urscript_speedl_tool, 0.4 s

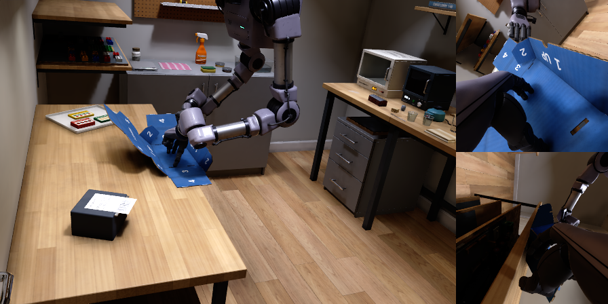R -171 642 1660, -73 46 -50, 51 -11 -85, 42, tips 15 19 124, 23 75 125, 5 76 125, -11 40 66, -27 37 59. L -133 650 1391, -24 97 -2, 30 5 -95, 90, tips 11 6 123, 25 -101 124, 5 -96 125, -11 -40 65, -27 -38 58. Base. Camera 1485, 4 40 92, 99 -11 0

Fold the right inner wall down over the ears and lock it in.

speedl(in_tool([-0.082, 0.069, -0.010, -0.53, 0.18, 0.06]), a=5) # right
rq_move(109) # right
set_thumb([-0.001, -0.010, 0.000]) # right
set_index([0.001, 0.010, 0.001]) # right
set_middle([0.000, 0.015, 0.001]) # right
set_ring([0.000, 0.000, 0.000]) # right
set_little([0.000, 0.000, 0.000]) # right
speedl(in_tool([0.000, 0.000, 0.000, 0.00, 0.00, 0.00]), a=5) # left
rq_move(57) # left
set_thumb([0.000, 0.000, 0.000]) # left
set_index([0.000, 0.000, 0.000]) # left
set_middle([0.000, 0.000, 0.000]) # left
set_ring([0.000, 0.000, 0.000]) # left
set_little([0.000, 0.000, 0.000]) # left
set_base([0.000, 0.000, 0.000])
